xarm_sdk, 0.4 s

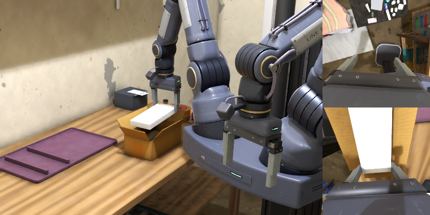R 8 -485 148, -9 -3 -100, 37 -93 -1, 84. L 359 263 276, 0 0 -100, 0 -100 0, 110. Base. Camera 1030 858 691, -57 -76 -31, -81 59 2
right.set_servo_cartesian([7.5, -485.2, 148.2, -179.6, 5.2, 21.5])
right.set_gripper_position(647)
left.set_servo_cartesian([359.5, 263.3, 276.4, 180.0, 0.1, 0.0])
left.set_gripper_position(850)
base.move(0.0, 0.0, 0.0)

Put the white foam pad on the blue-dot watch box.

right.set_servo_cartesian([14.8, -484.4, 102.9, -180.3, 11.1, 21.9])
right.set_gripper_position(638)
left.set_servo_cartesian([359.5, 262.4, 276.6, 180.0, 0.1, 0.0])
